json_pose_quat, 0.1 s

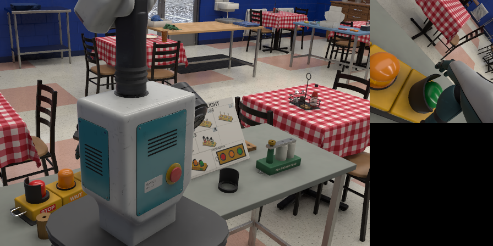R 592 -318 105, -5 -3 -100, 100 -4 -5, 96, tips 15 -23 118, 21 120 116, 4 121 117, -12 116 115, -30 113 96. Base. Camera -606 530 854, 60 -71 -37, -75 -66 4
{"arm": {"position": [0.592, -0.318, 0.105], "rotation": [0.004, -0.722, -0.691, 0.030], "gripper": 0.096, "thumb": [0.015, -0.023, 0.118], "index": [0.021, 0.120, 0.116], "middle": [0.004, 0.121, 0.117], "ring": [-0.012, 0.116, 0.115], "little": [-0.030, 0.113, 0.096]}, "base": [0.000, 0.000, 0.000]}

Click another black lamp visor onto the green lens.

{"arm": {"position": [0.589, -0.318, 0.098], "rotation": [0.025, -0.724, -0.688, 0.042], "thumb": [0.014, -0.036, 0.108], "index": [0.021, 0.130, 0.107], "middle": [0.004, 0.130, 0.108], "ring": [-0.012, 0.131, 0.104], "little": [-0.030, 0.124, 0.085]}}
